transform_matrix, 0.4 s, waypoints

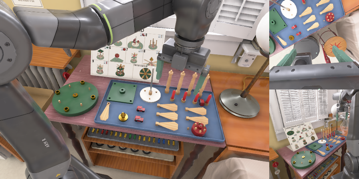R 436 -197 318, 0 0 -100, 0 -100 0, 110. Base. Camera 61 -282 643, 60 38 -70, 54 -84 1
matrix: 1.000 0.000 -0.001 0.436 0.000 -1.000 0.001 -0.197 -0.001 -0.001 -1.000 0.318; gripper: 0.110
base: 0.000 0.000 0.000

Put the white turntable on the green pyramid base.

matrix: 1.000 0.000 -0.001 0.445 0.000 -1.000 0.000 -0.188 -0.001 0.000 -1.000 0.314
